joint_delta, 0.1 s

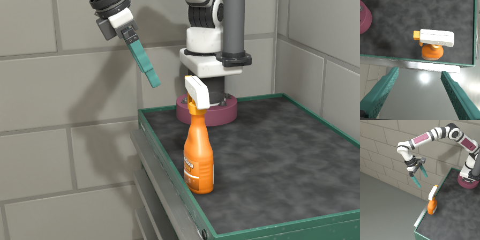R joints -48 41 63 -24 118 7, 232 355 1203, -41 -6 -91, -1 100 -6, 80. Camera 424 1302 1474, -24 -90 -36, -96 27 -2

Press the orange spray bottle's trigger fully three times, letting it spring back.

R515565441498589437500
